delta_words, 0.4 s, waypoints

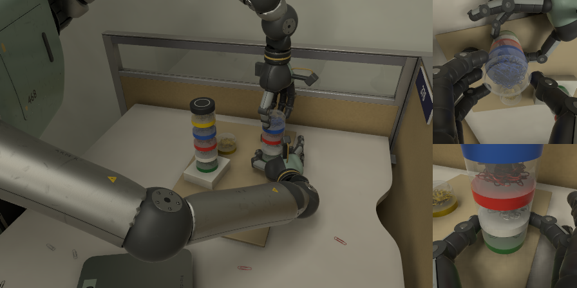R 126 570 743, -10 19 98, 99 -6 12, 51, tips 0 -36 144, 23 78 145, 0 32 146, -23 77 145. L 124 462 751, 0 100 0, -56 0 -83, 56, tips 0 39 145, 23 -28 147, 0 -35 147, -23 -24 146. Base. Camera 609, -3 59 81, 100 5 0

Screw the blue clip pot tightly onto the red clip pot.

R left 1 tipaway 0 close 14t500529491i500500500m500454480r500500500 L left 6 up 53 away 2 ccw 20 open 19t500511500i500484499m500489500r500482500 B500500500
